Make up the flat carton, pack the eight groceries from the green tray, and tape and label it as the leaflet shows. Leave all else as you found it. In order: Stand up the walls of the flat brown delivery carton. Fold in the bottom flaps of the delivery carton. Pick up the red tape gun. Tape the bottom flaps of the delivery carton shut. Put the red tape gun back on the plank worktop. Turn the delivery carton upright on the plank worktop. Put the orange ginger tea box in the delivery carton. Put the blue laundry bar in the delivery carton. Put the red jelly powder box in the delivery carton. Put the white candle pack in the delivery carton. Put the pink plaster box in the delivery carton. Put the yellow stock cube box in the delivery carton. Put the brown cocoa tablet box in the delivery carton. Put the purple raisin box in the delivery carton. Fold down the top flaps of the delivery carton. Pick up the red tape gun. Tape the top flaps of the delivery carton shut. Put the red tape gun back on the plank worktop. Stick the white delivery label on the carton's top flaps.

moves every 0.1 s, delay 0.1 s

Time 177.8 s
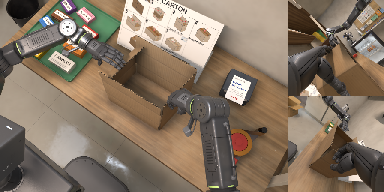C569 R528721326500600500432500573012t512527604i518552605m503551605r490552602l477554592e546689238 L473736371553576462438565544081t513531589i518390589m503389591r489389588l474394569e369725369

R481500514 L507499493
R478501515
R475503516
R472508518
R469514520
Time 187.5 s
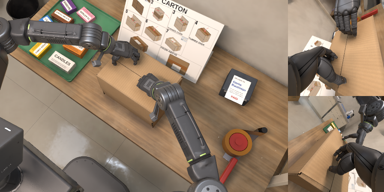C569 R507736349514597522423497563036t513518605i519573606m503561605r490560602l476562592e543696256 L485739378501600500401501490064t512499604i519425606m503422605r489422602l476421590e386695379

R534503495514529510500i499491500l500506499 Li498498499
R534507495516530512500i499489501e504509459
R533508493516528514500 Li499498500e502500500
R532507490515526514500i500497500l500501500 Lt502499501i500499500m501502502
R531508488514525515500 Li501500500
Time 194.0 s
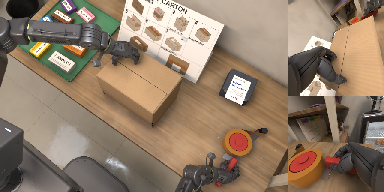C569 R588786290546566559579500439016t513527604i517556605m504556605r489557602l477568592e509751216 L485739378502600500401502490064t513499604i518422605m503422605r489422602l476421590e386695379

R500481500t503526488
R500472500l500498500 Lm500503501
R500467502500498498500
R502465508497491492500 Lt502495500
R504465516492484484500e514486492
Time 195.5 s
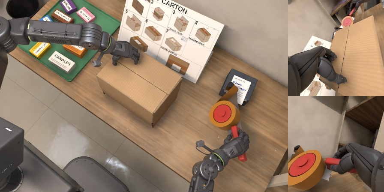C569 R586756315533566567580442517016t511525604i517554605m503555605r490556602l476564592e525734212 L485739378501600500401501490064t513499605i518422605m503422605r489422602l476421590e386694379

R491467526489468479500 Lt501489501i500506501m500503500
R492465522489469477500 Lt501490501i500504501
R492464517490470476500 Lt501493500i500501500m500502500
R492463513491471475500 Lt501495500i501500500
R490464509491471474500 Lt501494500i500501500
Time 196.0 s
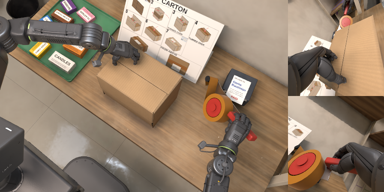C569 R583743325525569568544429555016t512525604i517554605m503555605r490556602l476564592e534721214 L485739378501600500401501490063t512499605i517425605m503422605r489422602l476421590e386694379

R489465507491472474500 Lt501495501i500500501m501502501
R485467505490472474500 Lt501496501
R482468504490473474500 Lt501497500i500499500
R477469503490472474500 Lt501498500m500501500
R471469504489472474500 L499509500t501494500i500501500m500502500
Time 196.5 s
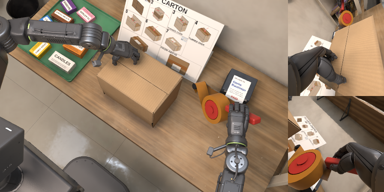C569 R578731328524570567493432573016t513525604i517554605m503555605r490556602l476564592e539708215 L485739378501600500401501490063t512499605i517425606m503422605r489422602l476421590e386694379

R465468504489472475500
R460467505488472475500e505484507 Lt501495501i501500500
R454464504487472475500 Lt501496501
R450461503486473474500 Lt501497501i500499500m501501501
R448457500485475473500m500493497r500498500l501498500 Lt501498500
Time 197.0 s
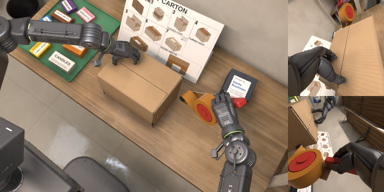C569 R563718330524572565444455570016t514526604i517555606m503555605r490555602l476564592e542700217 L485739378501600500401501490063t512499605i517425605m503422605r489422602l476421590e387694379

R449457498485479473500 Lt501498500
R456467502489486479500 Lt501499500
R464480509t501527488i500483494l500498500 Li500498500
R470491515497497495500
R473496517
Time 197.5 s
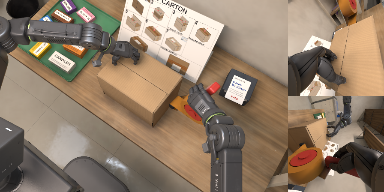C569 R546706331531575559421485560016t516527604i518556606m503555605r490554602l477562592e543693221 L485739378501600500401501490063t512499604i517425606m503422605r489422602l476421590e387694379

R475498517500499500500
R477498515t499526488i498482493r500498500l500498500
R479498514
R480498514
R479498514t502528487i499485494r500496499
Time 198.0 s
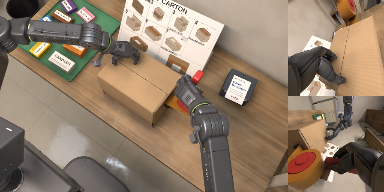C569 R537706337531575559420487559016t513525604i518553605m503555605r490555603l477560592e545693227 L485739378501600500401501490063t512499604i517425606m503422605r489422602l476421590e386694379

R480498514i500487495m500495497
R484498510i500490496m500496498
Rt506532487i500492497 Lt501499500
Rt507533487i499494498m500497499r500496499
Rt508533487
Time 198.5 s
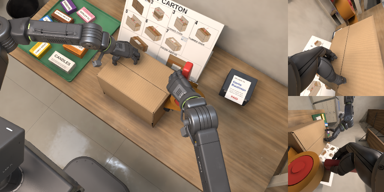C569 R532706341532575558420488559017t509521604i518549604m503553604r490555603l477561592e545693232 L485739378501600500401501490063t512499604i517425606m503422605r489422602l476421590e386694379

hold
Rt509533487l499499500
R498495502
R498490503
R498484503t509533486m500498499
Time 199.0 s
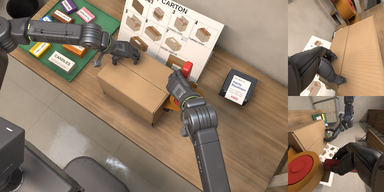C569 R532705341532575558420488559017t510521605i518549604m503553604r489555603l477561591e545693233 L485739378501600500401501490063t512499604i517425606m503422605r489422602l476421590e386695379

R498480504r500495498
R498478504
R498478504
R497478504
R498478503
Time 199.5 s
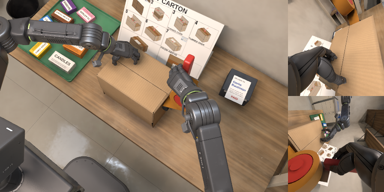C569 R532698342532575558420488559017t511522604i518550604m503554605r489556603l477561591e545691235 L485739378501600500401501490063t512499604i517425606m503422605r489422602l476421590e386695379

R498480503
R497484503t508533486m500497499
R500489499
R507494494
R513497488
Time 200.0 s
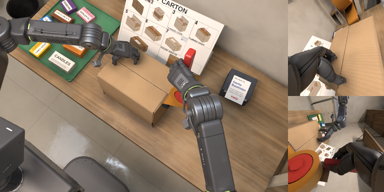C569 R532692343532575558420488559017t512522604i518550604m503554605r489556603l477561591e546688238 L485739378501600500401501490063t512499604i517425606m503422605r489422602l476421590e386695379

R518498485
R512497489500500500500i499489496l500498500
R501494498497500496500t504529487i499486495m501494498
R489491506495500493500t501527488i499483494
R482489512493500490500i499482494l500498500e500484523
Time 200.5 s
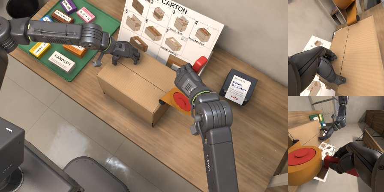C569 R536691339533575557420490559016t518527604i518556606m503555605r489554602l477559591e545689234 L485739378501600500401501490063t512499604i517425606m503422605r489422602l476421590e386695379

R479488513493501489500t498526489e499482526
R479487514492501489500e497478530
R477491514492500489500t495526488i499481493l500498500
R475497516491499488500
R472504519491498488500
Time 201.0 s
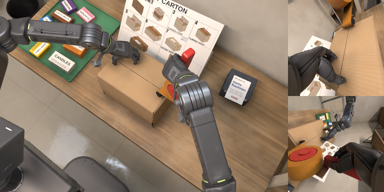C569 R528687344544575549420508559015t519528604i518557606m504554605r489552601l477557592e545682244 L485739378501600500401501490063t512499604i517425606m503422605r489422602l476421590e386694379

R471508520490498487500t494526488r501499500l500499500
R471510520490497487500e489480536
R471511520490497487500e486475535
R472512520492498490500t495526488l500499500e485473530
R475511519494499494500e486478526
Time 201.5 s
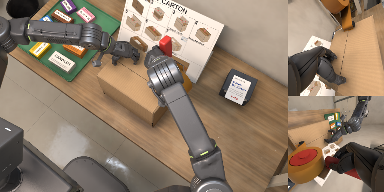C569 R517689352555573541421529554016t514526604i517555605m504554605r490553602l477556592e542674258 L485739378501600500401501490063t512498604i517425606m503422605r489422602l476421590e387694379

R479508518497499497500i500484495l500499500e488485522
R481506517
R481505516t502528488i500486496l500499500
R480504516
R482502513t504529488i500488496m500495499
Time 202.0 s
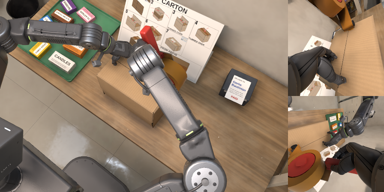C569 R509691359558572539422534552016t509524604i518552605m504554605r490555603l477557592e537668268 L485739378501600500401501490063t512499604i517425606m503422605r489422602l476421590e387694379

R487502508500500501500
hold
Rt505530487i499489496m500496498
hold
hold
R502491496501501501500t506530487e500492494
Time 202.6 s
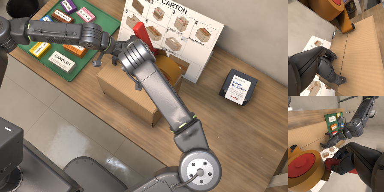C569 R505691361558571539422535552016t509524604i518552605m503554605r490555603l477557592e534666272 L485739378501600500401501490063t512499604i517425606m503422605r489422602l476421590e387694379

R505481491502502501500e501485486
R517476481504502504500e508488472
R531477473506502507500t503527488i499484494m500494498r500496499l500498500e517500459
R546483465508501511500t497525488i500480493r500497499e523513447
R556489461509501513500e524522441
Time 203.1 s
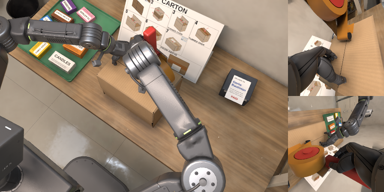C569 R508686357557572540422531555015t518529604i517558606m503555605r490552602l477554592e536663265 L485739378501600500401501490063t512498604i517424606m503422605r489422602l476421590e387694379

R560493460509500514500e522530438
R561496460509500514500t495524489i499479493l500499500e517533442
R556506463509500513500
R550519468509500513500
R540534475508501512500t495525488i500481493r500497499l500499500
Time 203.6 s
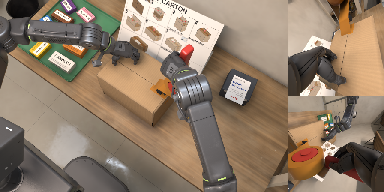C569 R530683342543575550419508558015t517528604i517557606m503555605r490552602l477553592e544674242 L485739378501600500401501490063t512499604i517425606m503422605r489422602l476421590e386694379

R531544481508501511500
R525551485507501510500
R521550487506500509500
R515537490504500506500t496527488i498484495l500499500
R508521494
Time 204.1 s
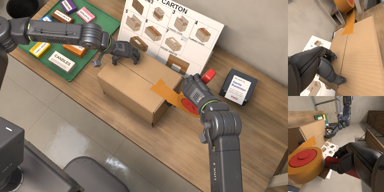C569 R543700334531575558419489558016t514526604i519555605m503555605r490553602l477552592e544687226 L485739378501600500401501490063t512499604i517425606m503422605r489422602l476421590e386694379

hold
hold
hold
Ri500483494l501498499
hold
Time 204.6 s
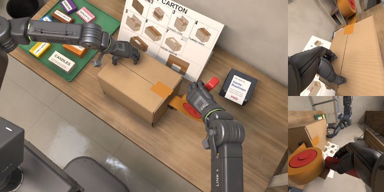C569 R546706332529575559419486558016t513526604i517555606m503555605r490553602l477552592e544689223 L485739378501600500401501490063t512499604i517425606m503422605r489422602l476421590e386694379

R498498501t498531485i500481493m501494498r501495498
R494498504t500536480i499478491m501492497r501494498
R489498507500501500500t500537479l501499500
R485499510m500492497
R484499511
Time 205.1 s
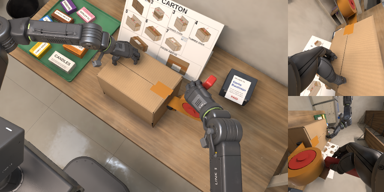C569 R544706334530575559420486558016t513526604i521554605m504554605r490553602l478553592e544689224 L485739378501600500401501490063t512499604i517425606m503422605r489422602l476421590e386694379

R483499511
R483499512
R483499512
R483498512
R483498512i496482492m500493497
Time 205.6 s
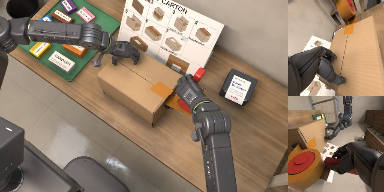C569 R538706338530575559420486558016t511525604i521552605m504554605r490554602l478555592e545689228 L485739378501600500401501490063t512499604i517425606m503422605r489422602l476421590e386694379

R483498512
R482499513t505540478i496485493m500495498e501496511
R483499512t507541478i498487494
R487498509t509542478i499488495m500496499l500495499
Ri500490496m500497499
